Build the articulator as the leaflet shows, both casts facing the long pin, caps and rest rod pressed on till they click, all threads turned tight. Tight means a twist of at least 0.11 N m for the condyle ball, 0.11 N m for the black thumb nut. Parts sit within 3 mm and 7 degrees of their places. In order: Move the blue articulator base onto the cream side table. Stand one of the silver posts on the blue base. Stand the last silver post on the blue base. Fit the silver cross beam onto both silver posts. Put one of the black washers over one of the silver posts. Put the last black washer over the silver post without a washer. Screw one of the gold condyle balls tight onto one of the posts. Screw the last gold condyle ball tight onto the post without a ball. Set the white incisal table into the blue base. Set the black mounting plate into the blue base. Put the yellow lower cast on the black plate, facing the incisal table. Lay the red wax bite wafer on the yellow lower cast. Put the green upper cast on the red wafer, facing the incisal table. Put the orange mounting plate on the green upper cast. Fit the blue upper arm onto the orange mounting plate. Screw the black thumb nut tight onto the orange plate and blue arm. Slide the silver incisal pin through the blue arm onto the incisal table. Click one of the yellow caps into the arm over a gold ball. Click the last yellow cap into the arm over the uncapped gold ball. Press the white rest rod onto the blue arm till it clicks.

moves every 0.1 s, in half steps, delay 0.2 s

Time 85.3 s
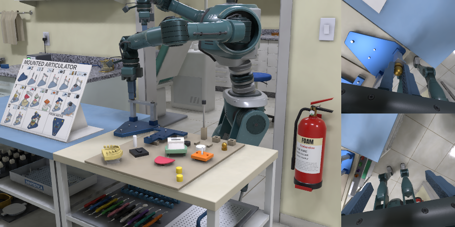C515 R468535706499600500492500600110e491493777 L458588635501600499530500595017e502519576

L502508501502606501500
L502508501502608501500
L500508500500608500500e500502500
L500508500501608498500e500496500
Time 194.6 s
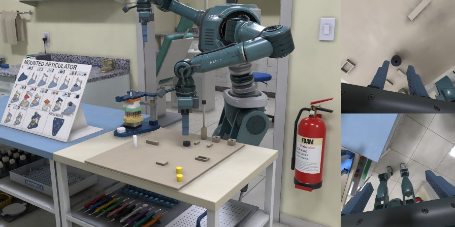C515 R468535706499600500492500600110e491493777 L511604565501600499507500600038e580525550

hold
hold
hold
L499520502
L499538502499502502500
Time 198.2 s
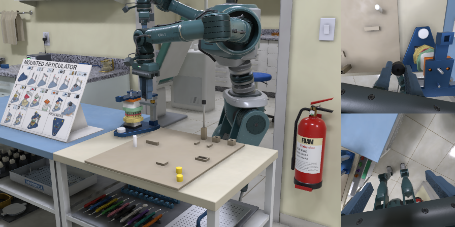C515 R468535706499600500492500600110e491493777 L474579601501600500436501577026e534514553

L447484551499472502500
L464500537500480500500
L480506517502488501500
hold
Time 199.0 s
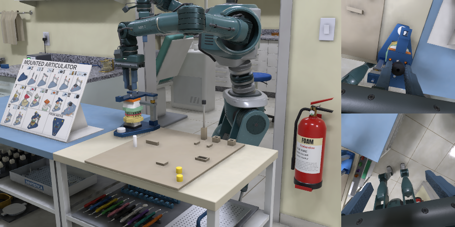C515 R468535706499600500492500600110e491493777 L460574614500600500418500557026e515509565

L501512498
L500512500
L500514500
L500514500
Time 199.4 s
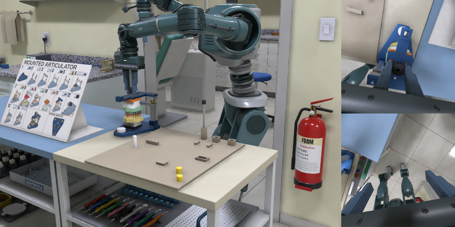C515 R468535706499600500492500600110e491493777 L460576614500600499418501558026e515510565

L500514500
L500514500
hold
hold
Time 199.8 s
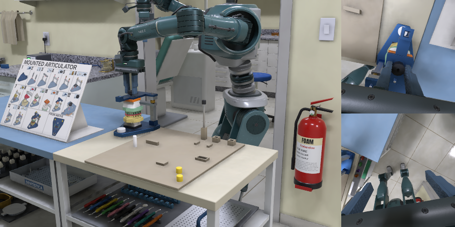C515 R468535706499600500492500600110e491493777 L460579614500600499418501558026e514511565

hold
L500506500500542500500
L500506500500586500500e503502497
L501506498500604500500
L501506498500606500500
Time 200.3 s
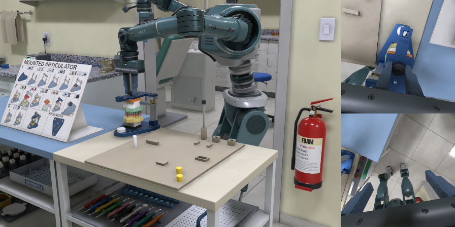C515 R468535706499600500492500600110e491493777 L460579614500600499426501567026e514511565

L500506500500606500500e503504497
L500506500500606500500
L500506500500608500500
L500506500500608500500e500500500
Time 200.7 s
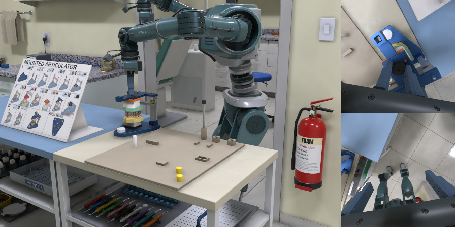C515 R468535706499600500492500600110e491493777 L460579614499600499493501600026e515512564

L500506500500606500500
L500506500500606500500
L500506500500606500500
L500506500500608500500e500500500
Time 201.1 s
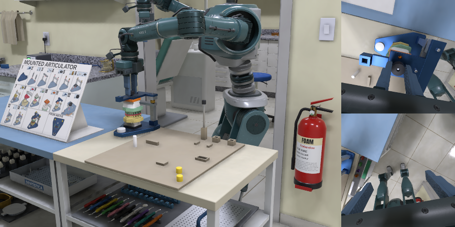C515 R468535706499600500492500600110e491493777 L460579614499600500565501576026e515512564

L500506500500608500500
L502504501500606500500
L502504501500606500500
L500506500500608500500e500500500
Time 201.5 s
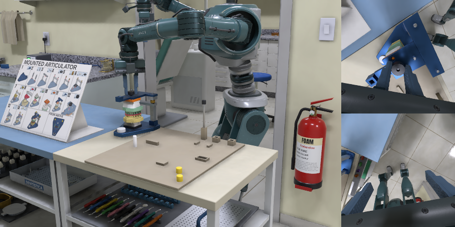C515 R468535706499600500492500600110e491493777 L460579614500600500600500508026e515513564

L500506500500608500500
L502506501500606500500
L502504499500606500500
L502504499500606500500e500500500
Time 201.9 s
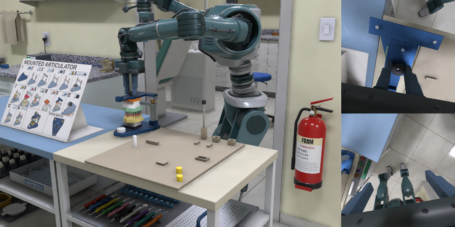C515 R468535706499600500492500600110e491493777 L460579614500600500577500436026e515513564

L501506498500606500500
L500506500500608500500
L502504499500608500500
L502504499500600500500e500500500
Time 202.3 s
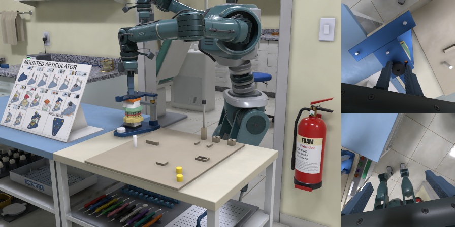C515 R468535706499600500492500600110e491493777 L460579614500600500510500400026e515514564

L501502498500562500500
L500500500500524500510
hold
hold
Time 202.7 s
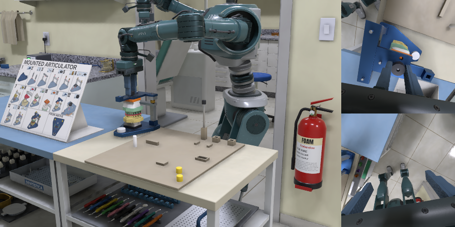C515 R468535706499600500492500600110e491493777 L460579614500600500447500415026e515514564

L500498500
L500498500500494500500
L500500500500458500500
L500500500501416498500
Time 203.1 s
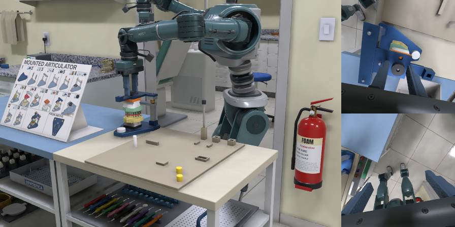C515 R468535706499600500492500600110e491493777 L460579614500600500446500416036e515514564

L500500500501398498500e497496503
L500500500498394499500
L500500500498394499500
L500500500500394500500
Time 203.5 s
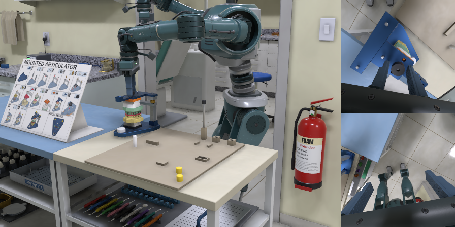C515 R468535706499600500492500600110e491493777 L460579614501600500493500400036e515514564

L500500500500394500500e502494499
L500500500500394500500
L500500500500394500500
L500500500501394498500e500498500
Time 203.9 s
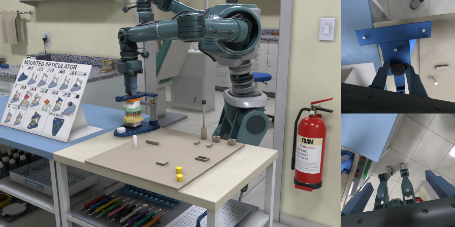C515 R468535706499600500492500600110e491493777 L460579614500600500565500424036e515514564

L500500500501394498500
L500500500500394500500e499492502
L500502500498394499500
L500500500500394500500
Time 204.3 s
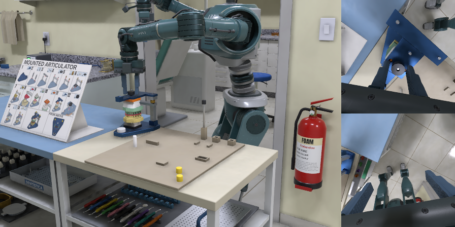C515 R468535706499600500492500600110e491493777 L460579614500600500600500493036e515513564

L500500500500392500500
L500500500500394500500e497494503
L500500500501394498500
L500500500501392498500
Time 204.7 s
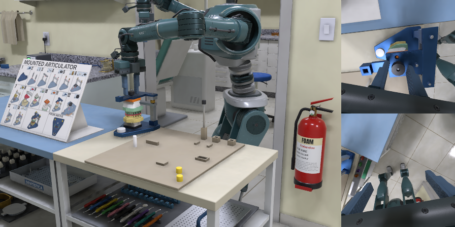C515 R468535706499600500492500600110e491493777 L460579614500600500576501566036e515513564

L500500500500394500500e499494502
L500500500500394500500
L502500501500394500500
L500500500500394500500
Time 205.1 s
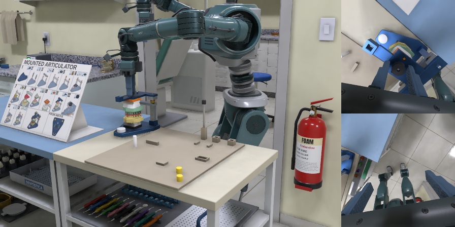C515 R468536706499600500492500600110e491493777 L460579614500600500507501600036e515512564

L500500500500394500500e499492502
L500500500500394500500
L500500500500394500500
L500500500501394498500e500498500
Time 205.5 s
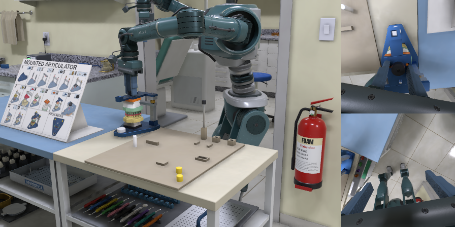C515 R468535706499600500492500600110e491493777 L460579614500600499434500576036e515511565

L500500500501394498500
L500500500500402500500
L500500500500438500500e499492502
L500500500500476500500
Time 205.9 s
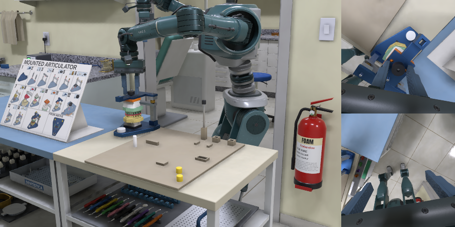C515 R468535706499600500492500600110e491493777 L460579614501600500400501507036e514510565

hold
L500500500500500500494
hold
L500500500500502500494
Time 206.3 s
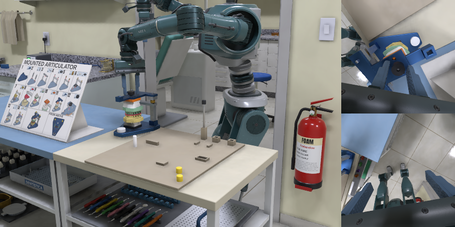C515 R468535706499600500492500600110e491493777 L460579614501600500402500479036e514509565

L500500500500502500494
L500500500500500500494
hold
hold
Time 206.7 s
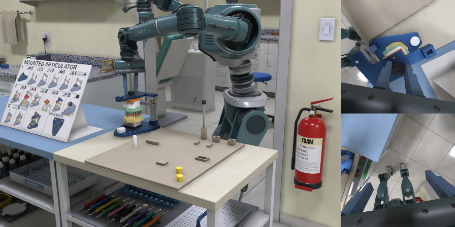C515 R468535706499600500492500600110e491493777 L460579614500600500402500480026e514509565

L500504500500500500494
L500506500
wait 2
L500506500500544500500
L500506500500588500500
L501506498500606500500
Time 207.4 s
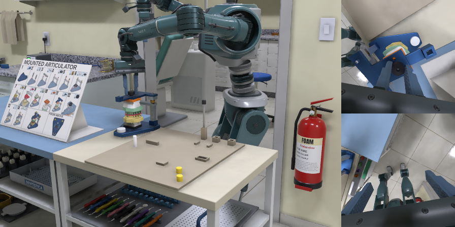C515 R468535706499600500492500600110e491493777 L460579614500600500402500482026e514509565

L501506498500608500500e500502500
L500506500500608500500
L500506500500608500500
L501506498500608500500e501506498
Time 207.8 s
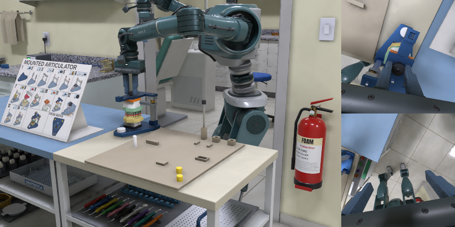C515 R468535706499600500492500600110e491493777 L460579614500600499417501556026e514511565

L501506498500608500500
L500506500500606500500
L500506500500608500500e500502500
L500506500500608500500
